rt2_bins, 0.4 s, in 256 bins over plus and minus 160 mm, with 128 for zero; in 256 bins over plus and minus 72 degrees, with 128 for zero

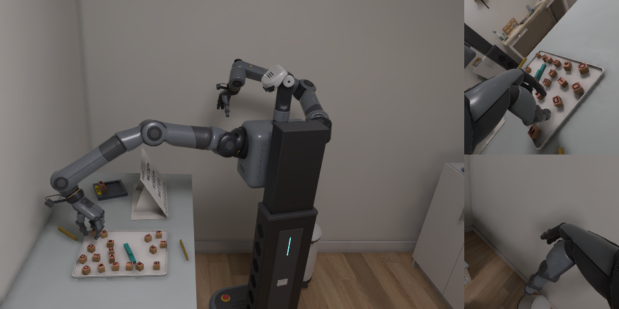R 498 86 331, 0 0 -100, 100 0 0, 96, tips 17 -13 122, 29 106 123, 6 107 125, -18 107 121. L -26 734 66, 0 0 -100, 49 87 0, 16, tips 16 -24 123, 25 -69 125, 6 -44 75, -13 -40 66. Base. Camera -1256 693 959, 85 -32 -42, -32 -94 8

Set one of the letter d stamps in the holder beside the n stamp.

0 128 128 128 128 128 128 0 128 128 128 128 128 128 128 128 128 128 128 128 119 128 119 128 128 127 213 128 128 128 128 128 128 128 128 128 128 128 128 128 128 128
